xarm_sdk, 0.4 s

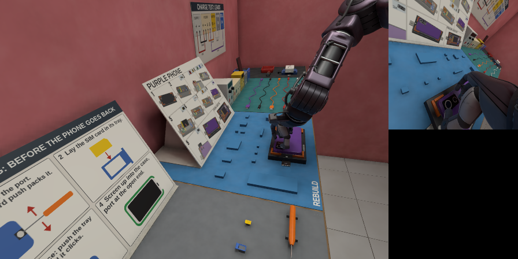R 303 -499 840, 4 0 -100, -23 -97 -1, 27, tips 13 12 90, 13 66 92, 5 36 62, -8 33 56, -18 33 50. Base. Camera 668 -24 1201, -20 -87 -45, -95 28 -12
arm.set_servo_cartesian([302.9, -498.9, 839.9, -179.5, -2.3, -13.2])
arm.set_gripper_position(282)
arm.move_thumb(12.8, 12.0, 90.3)
arm.move_index(13.1, 66.2, 91.7)
arm.move_middle(5.4, 36.4, 62.0)
arm.move_ring(-8.1, 33.5, 55.9)
arm.move_little(-17.5, 32.5, 50.2)
base.move(0.0, 0.0, 0.0)

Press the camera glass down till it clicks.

arm.set_servo_cartesian([303.6, -497.8, 843.0, -180.0, -0.1, 4.3])
arm.set_gripper_position(280)
arm.move_thumb(12.7, 11.8, 90.3)
arm.move_index(12.7, 66.3, 91.7)
arm.move_middle(5.4, 36.5, 61.6)
arm.move_ring(-8.1, 33.4, 55.9)
arm.move_little(-17.3, 32.6, 50.3)
